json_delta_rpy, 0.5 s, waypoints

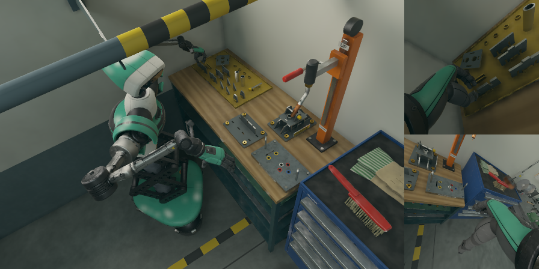R 420 -355 278, 0 0 -100, 100 0 0, 96, tips 15 -12 123, 21 106 124, 4 106 125, -13 107 122, -28 104 102. L 307 646 78, -1 0 -100, -86 -51 1, 16, tips 15 -32 124, 24 -62 125, 6 -62 125, -10 -41 66, -22 -39 59. Base. Camera 503 -985 1217, -12 64 -76, 99 1 -15

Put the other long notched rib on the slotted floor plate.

{"right": {"position": {"x": 0.6, "y": 0.2, "z": 0.0}}, "left": {"position": {"x": -0.4, "y": -1.0, "z": -42.4}, "rotation": {"roll": 0.4, "pitch": -0.5, "yaw": -0.2}, "grip": 0.04, "thumb": {"thumb_x": 0.1, "thumb_y": -6.4, "thumb_z": 0.0}, "index": {"index_x": 0.0, "index_y": 6.5, "index_z": 0.1}, "middle": {"middle_x": 0.0, "middle_y": 6.0, "middle_z": 0.0}, "ring": {"ring_x": 0.0, "ring_y": -0.1, "ring_z": -0.3}, "little": {"little_x": 0.4, "little_y": 0.0, "little_z": -0.7}}, "base": {"forward": 0.3, "left": 0.1, "turn_left": -0.1}}
